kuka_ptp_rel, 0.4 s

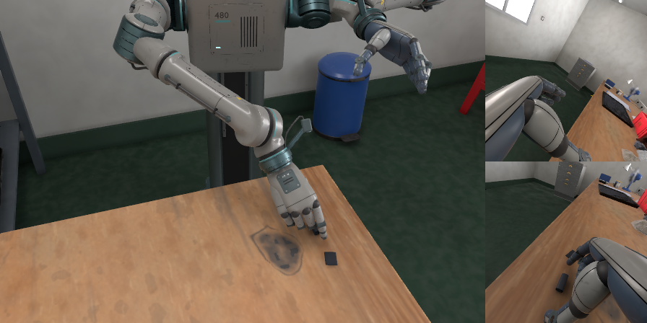R joints 103 8 64 65 88 39 -136, 669 123 25, -7 36 -93, 97 23 2, 53, tips 14 -5 121, 15 89 121, 6 36 86, -9 31 78, -18 32 69. L joints 143 74 58 129 16 83 -50, 583 252 301, 87 -38 -33, -41 -91 -4, 93, tips 15 10 122, 21 -103 119, 4 -105 123, -13 -106 119, -28 -102 98. Torso joints 617. Camera 1349 -61 746, -77 5 -64, 6 100 0

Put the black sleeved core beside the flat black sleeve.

R: PTP_REL {A1 9.79, A2 7.72, A3 0.27, A4 13.99, A5 -1.51, A6 3.97, A7 4.71}
R: GRIP(43.2)
R: SET_thumb({thumb_x 1.5, thumb_y 11.0, thumb_z 0.3})
L: PTP_REL {A1 -0.13, A2 -0.01, A3 -0.05, A4 -0.16, A5 0.02, A6 -0.21, A7 0.08}
